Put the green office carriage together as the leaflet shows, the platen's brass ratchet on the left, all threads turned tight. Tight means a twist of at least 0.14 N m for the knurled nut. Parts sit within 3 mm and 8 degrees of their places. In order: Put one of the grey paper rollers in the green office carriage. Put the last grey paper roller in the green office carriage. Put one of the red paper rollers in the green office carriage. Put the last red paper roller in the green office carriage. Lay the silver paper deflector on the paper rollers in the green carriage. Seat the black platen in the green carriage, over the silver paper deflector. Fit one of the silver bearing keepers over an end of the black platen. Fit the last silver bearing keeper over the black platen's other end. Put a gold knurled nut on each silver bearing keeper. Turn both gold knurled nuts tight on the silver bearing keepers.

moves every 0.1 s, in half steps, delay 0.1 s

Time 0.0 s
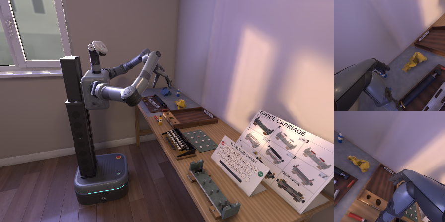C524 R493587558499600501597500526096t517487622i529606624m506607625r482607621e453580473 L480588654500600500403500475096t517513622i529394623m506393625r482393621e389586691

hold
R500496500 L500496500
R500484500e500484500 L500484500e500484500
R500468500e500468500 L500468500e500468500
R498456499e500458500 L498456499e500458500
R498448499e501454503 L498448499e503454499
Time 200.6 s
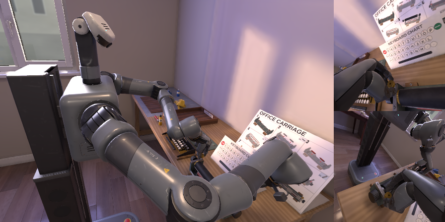C524 R571632358499600499425500567015t517532623i525563624m506562624r486543557e515575306 L546632415499600500434500425014t517469623i525437625m506442623r486457557e491572478

L499512502
L499510502
L500504500
hold
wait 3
R498502499501546498500 L502500501500546500500e490478538
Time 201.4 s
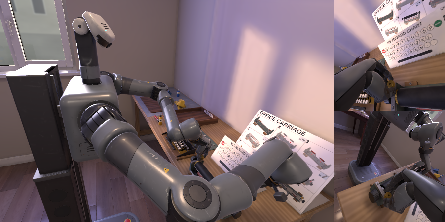C524 R571632358499600499425500567015t517532623i525563624m506562624r486543557e515575306 L546633415499600501433500425014t517469623i525437625m506442623r486457557e491573478

R497502501501592498500 L504502502500592500500
R496500500501608498500e431450428 L501500503500610500500t502492499e465460583
R497500501501608498500t501507499i500496499m500497499 L501500503500610500500t502490498i500506498
R497500501501604498500t502508498i500495499r500500499 L502502501500604500500t502489498m500502500
R497502501501598498500 L502502501500600500500t501490497e466466550
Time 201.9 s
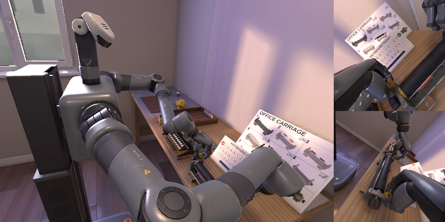C524 R570632358499600499502501600014t516532623i525563624m506562624r486543557e498561290 L546634416500600501400500501013t517470624i525437625m506442623r486457557e482564498

R496502503503566499500t501503499i500498499m500499499 L502500501500568500500t500496499i500503499m500501500
R498502504503528499500t500499500i500501500m500501500r500500501 L502502501500528500500t500501500i500501500m500500499
Rt500499500i500502500r500500501 Lt500502500i500499500m500499499
Rt500499500i500503500m500502500 Lt500502500i500498500m500497500
Rt501499500m500502500 Lt500502500i500497500m500496500
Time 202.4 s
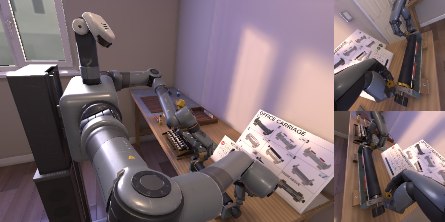C524 R570632359499600500540500592017t515530623i525564624m506563624r486543557e494555288 L546634415501600501409500540016t517471624i525436625m506441623r486457557e480560501

Lt500503500
R515500496 L509498513m500498500
R538500492 L520494528t500503500
R540500504 L528492521m500498501r500501502
R527500522r500499503 L533496501t499500500m500497501r500501505
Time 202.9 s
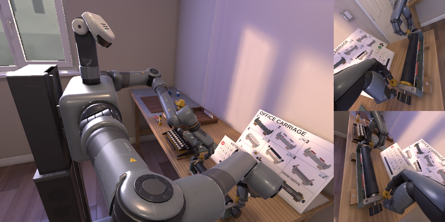C524 R575632358499600500540500592020t516529623i525566624m506565624r486543557e497560289 L549633419501600501408500540022t517474624i525433625m506438623r486457557e479559502

R512500521t500499500m500501500r500499505 L524498492t500499500m500497501r500501505
Ri500501500m500501501r500499505 Lm500497501r500501506
Rr500499505 Lt500499500r500501505
Rm500501501r500499504 L498500499r500501504
Rt501499500r500499504
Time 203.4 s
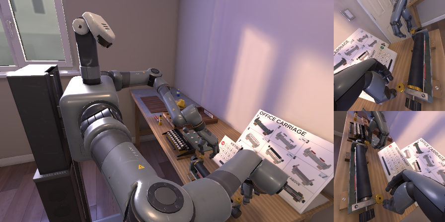C524 R577632361499600500540500592022t516528623i525566624m506566624r487541563e499562290 L553633418501600501408500540023t517473624i525433625m506434624r487459565e481559500

Lr500500501
Lr500500501
hold
L497500501
R484496501 L478500509
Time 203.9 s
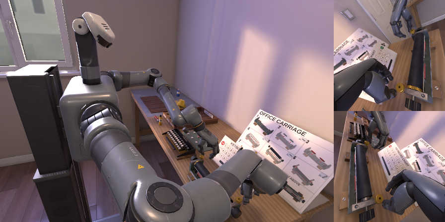C524 R577632361499600500540500592023t517527623i525567624m506566625r487540567e499562290 L553633418501600501408500540023t517473624i525433625m506434624r487460567e481559500

R462494501 L450498520
R451496513 L446498505
R446496531 L464498473
R452498512t507507500 L472500453e520504479
R465498467t505511500 L470502447i499507499e521502475
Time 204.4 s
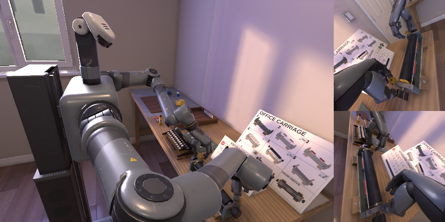C524 R567631364499600500540501592025t516524624i525567624m506566625r487540567e494554288 L544632416502600501408501540027t517473624i526429625m506430625r487460567e479560502

R493500452t501503500 L497502452i499507499
R525498468 L533500461i500502500m500509498
R546502474t499499500 L543498495m500504499
R555504471m500492498 L528500529i500499500m500501500
R546502498i500497500m500493498 L522500546i500499500
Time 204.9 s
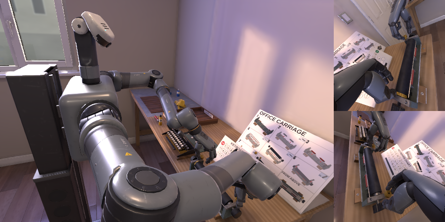C524 R573631355499600500540500592026t517527624i526573625m506567625r487540567e494555288 L548633411500600501409500540023t520474624i525434625m506434624r487460567e482560497

R531502536i499493500m500499500 L530500551m500499500
R504500547m500501500 L513500551t494495499
R475502528i500499500 L472502542t494488498e471490537
R456502521 L453504508t498495499
R446500531 L463498471t500499500
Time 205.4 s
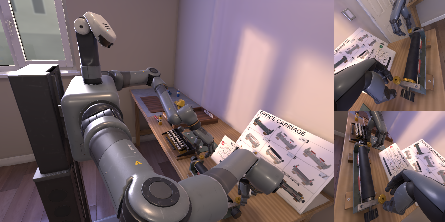C524 R572631362499600499540501592030t511520624i525566625m506566625r487540567e496557288 L546633420501600501408500540023t515472623i525432625m506433624r487460567e477559504

R450500511t507508499 L471498450
R467498468t506512498 L470502447i499507498
R492500453t501504499 L496502453i499506498
R523498467t499500500 L533500461i500502500m500509498
R545500473e518526504 L544498493i500500501e516492481
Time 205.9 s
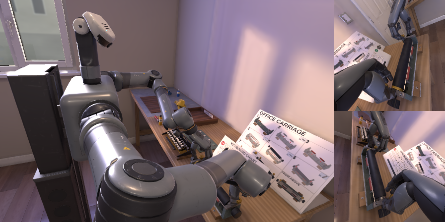C524 R567631358500600500540500592024t518528623i525566625m506573626r487540567e492551287 L545633409501600501408500540023t516473624i525435624m506433625r487460567e483561497

R555504471m500493498 L526500529i500499501m500501500e493488510
R548504497m500493498 L522500546e485488521
R531502536i499493498m500498499 L530500551
R504500547i500497499m500501500 L512500553m500499500
R475500528i500499500 L472500542498500499500t495488498
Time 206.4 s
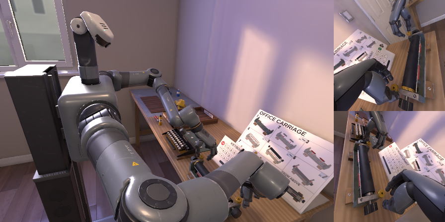C524 R576631360499600500540500592022t516527623i525566624m506566624r487540567e498560289 L550632418501600501408500540026t517477624i525434625m506434625r487460567e480558501

R456502521i500501500 L453504508t499495499
R447500530t504502500 L465498471t500499500
R451500509t509508500i500501500 L471498450
R464498469t507512499 L470502447i499507498
R493500456t502504499 L496502453i499506498
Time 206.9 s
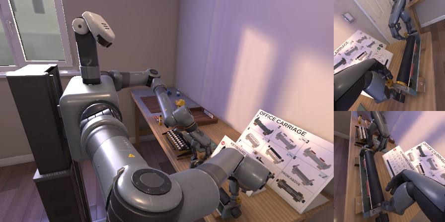C524 R565632361499600500540501592023t518527624i525567624m506567624r487540567e492550287 L543633413501600501408501540027t516473624i525433625m506426626r487460567e480561501

R525498468t499500500 L533500461i500502499m500508498e532500458
R546500471m500497500 L544498493i500499500m500505499e519490476
R555504471 L526502529m500501500
R548504497i500497500m500493499 L522502546i500499501
R534500535i499492499m500498499 L532500552
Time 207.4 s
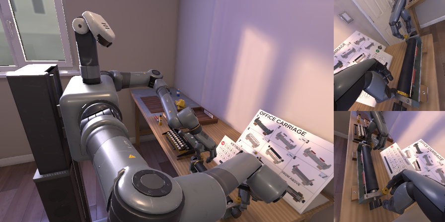C524 R575632355499600500540500592024t517527624i526569625m506566625r487540567e495557288 L548633412500600500409500541027t523477625i525433624m506434624r487460567e482560499

R520500546m500501500 L534500544
R513502527i500499500 Lt494488498
Rm500501500 L507502504
Ri500501500 Lt500498500
Lt501500500
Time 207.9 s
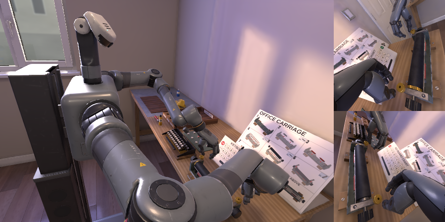C524 R578632361499600500540501592023t517527624i525566625m506566624r487540567e499561290 L553633418501600501408500540022t515472623i525434625m506434625r487460567e481559500

Lt501501500
Lt501501500
hold
R498500499 L498500499
R482500500 L476498508
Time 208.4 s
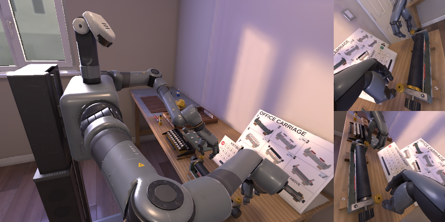C524 R578632361499600500540501592023t517527624i525567625m506566624r487540567e499561290 L553633418501600501408500540022t517473623i525434625m506434625r487460567e481559500

R460500505 L446500522
R449498517 L446500509
R447500534 L465500476
R455498513t507508499 L473500451e523502476
R465498467t505511498 L470502443i499509498
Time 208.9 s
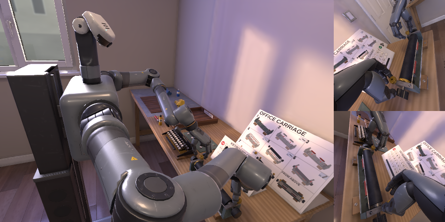C524 R567632364499600500540501592025t516525624i525567625m506566624r487540567e494554288 L544633416502600501408501539027t517473624i526427626m506431625r487460567e478560503

R491498451t501503499 L494500450i499509498
R523498467t499500500 L529500459i500503499m500508498
R546500474 L545500495i500499500m500505499
R556502472m500493498 L530502530m500501500
R548502497m500493498e524532510 L522500546
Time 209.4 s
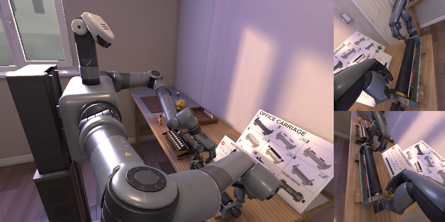C524 R572632355499600500540500592026t517527623i526573626m506568625r487540567e494555288 L548633411500600500409500540023t520474624i525434624m506434625r487460567e482561498

R534502535i499493499m500498500 L530498548m500499500
R505500547m500500501 L510498547t494494499
R472502529i500499500 L470500538t496490498e473488536
R454500520m500501500 L453502508t499496499e482494522
R446498531t504503500 L465498471t501499500
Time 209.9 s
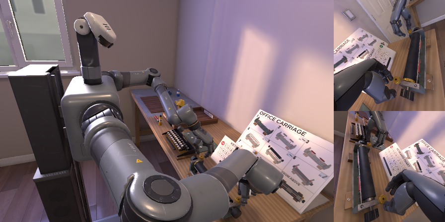C524 R572632362499600499540501592030t510520624i525566625m506566625r487540567e496556288 L546633420501600501408501540023t516472623i525432625m506434625r487460567e477559505

R450498511t508509500 L471498450
R466498470t506512499 L470502449i499508499
R494500454t502503500 L495502453i499507499
R523498467t499500500 L531500460i500502500m500509498
R545500473 L544498493m500506498
